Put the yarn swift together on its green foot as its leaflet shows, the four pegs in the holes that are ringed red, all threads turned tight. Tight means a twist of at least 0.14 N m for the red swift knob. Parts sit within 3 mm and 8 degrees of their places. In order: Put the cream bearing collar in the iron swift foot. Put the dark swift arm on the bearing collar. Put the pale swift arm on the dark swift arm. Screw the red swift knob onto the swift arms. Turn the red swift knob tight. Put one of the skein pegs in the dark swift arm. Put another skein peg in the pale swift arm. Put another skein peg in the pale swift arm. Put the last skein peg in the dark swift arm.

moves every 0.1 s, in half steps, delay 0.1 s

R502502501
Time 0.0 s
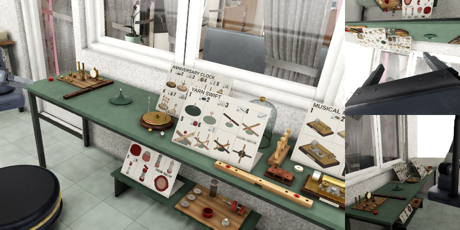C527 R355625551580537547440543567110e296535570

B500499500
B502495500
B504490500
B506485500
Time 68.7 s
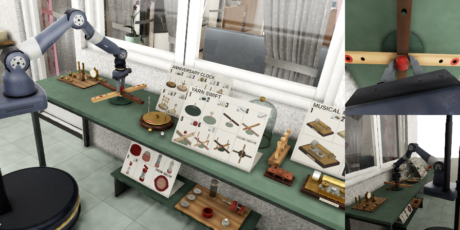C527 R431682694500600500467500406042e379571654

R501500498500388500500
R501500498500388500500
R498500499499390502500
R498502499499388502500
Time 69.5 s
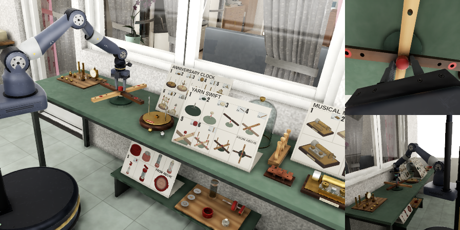C527 R431682694501600500597499477042e379571654

R498500499499390502500
R498500499499386502500
R500502500500388500500
R500502500500390500500
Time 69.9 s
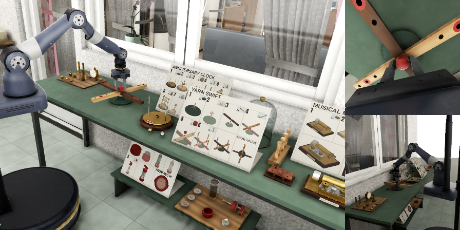C527 R431682694500600500582500557042e379571654

R498500499500388500500
R500500497500388500500
R500500497500388500500
R498502499500390500500
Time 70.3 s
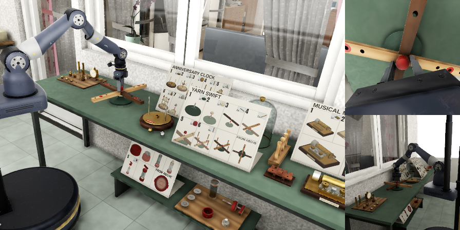C527 R431682694501600500513500599042e379571654

R498500499500396500500
R498500499500434500500
hold
hold
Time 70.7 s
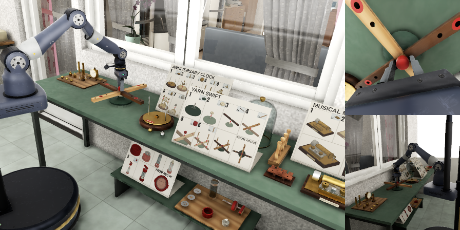C527 R431682694501600500455501589042e379571654

R500502497500500500480
hold
hold
hold
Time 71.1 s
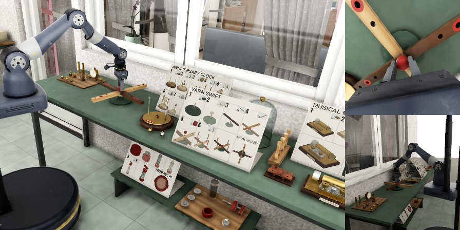C527 R431682694501600500454501589032e379571654

R500500497500508500500
R500500497500546500500
R500500497500588500500
R500500497500610500500
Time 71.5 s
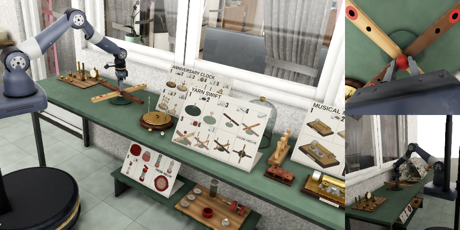C527 R431682694501600500476500597032e379571654

R500500497500614500500
R500500497501612498500
R500500497501612498500
R500500497501612498500
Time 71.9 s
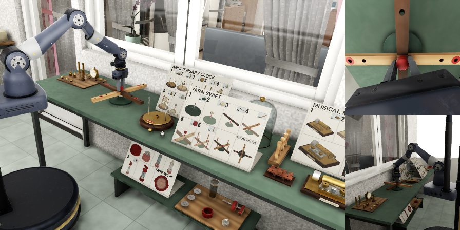C527 R431682694500600500556500583032e379571654

R500500497501612498500
R500500497501612498500
R500500497501614498500
R500500497501614498500
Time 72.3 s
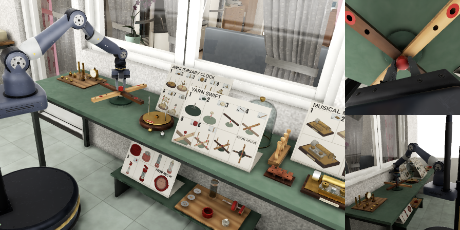C527 R431682694500600500599500514032e379571654

R500500497500610497500
R500500497500612497500
R500500497500612497500
R500500497500614497500
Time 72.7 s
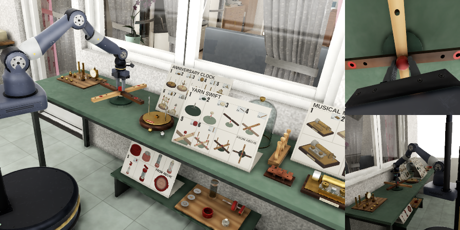C527 R431682694500600500577500436032e379571654

R498500496500612497500
R498500496500612497500
R498500496498614499500
R497500498498612499500
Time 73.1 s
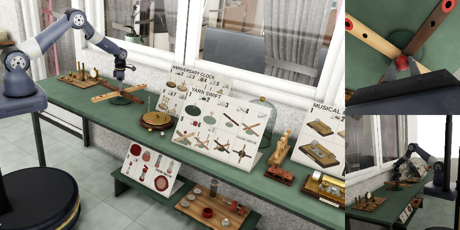C527 R431682694500600500504500400032e379571654

R498500499498610499500
R498500499500612500500
R498500499500612500500
R498500499500612500500
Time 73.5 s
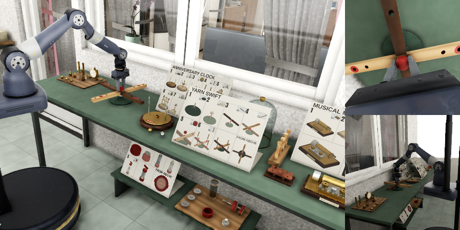C527 R431682694500600500429500430032e379571654

R498500499500612500500
R498500499500610500500
R498500499500612500500
R498500499500612500500
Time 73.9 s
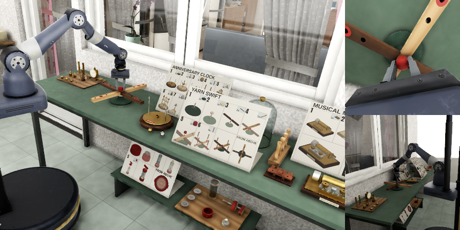C527 R431682694500600500400500505032e379571654

R498500499500604500510
R498500499500566500500
R498500499500524500500
hold
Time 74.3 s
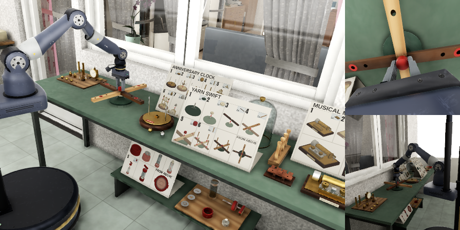C527 R431682694500600500421500561032e379571654

hold
hold
hold
hold
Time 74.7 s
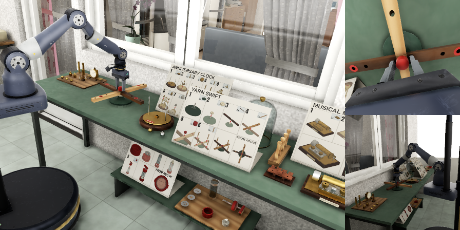C527 R431682694500600500421500561042e379571654

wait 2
R501502498500450500500
R501502498500402500500
R500500497500382500500
R498500499500382500500
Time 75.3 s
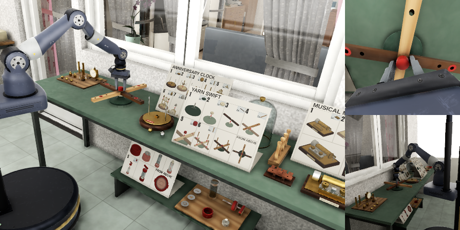C527 R431682694500600500402500519042e379571654

R498500499500382500500
R498502499500380500500
R500500497499380502500
R500500497499382502500
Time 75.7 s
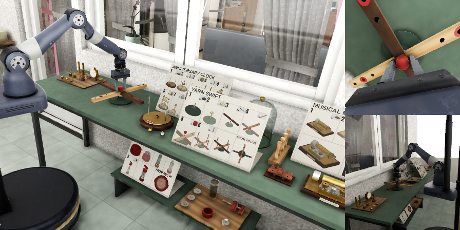C527 R431682694501600500423500436042e379571654

R500502500502382501500
R500502500502380501500
R500500497500382500500
R500500497500382500500
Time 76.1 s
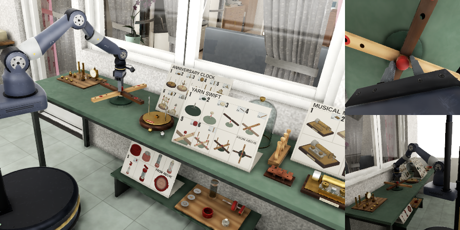C527 R431682694500600500502500400042e379571654

R498500499500382500500
R498502499499380502500
R498500499500382500500
R500500500500382500500
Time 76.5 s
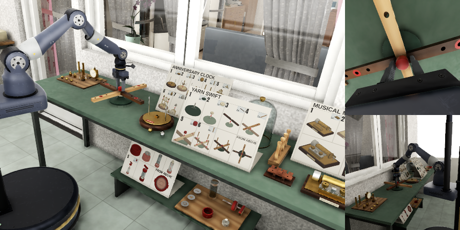C527 R431682694500600500578500438042e379571654

R501500498500380500500
R500502497500382500500
R500502497500382500500
R498500499500380500500
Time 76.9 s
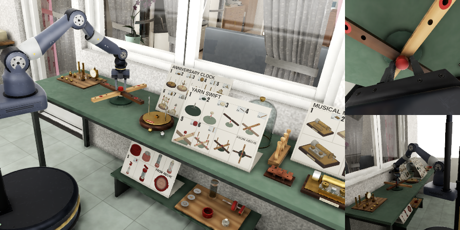C527 R431682694500600500598500521042e379571654

R500500500500380500500
R500500500500382500500
R498502499500382500500
R498502499500380500500
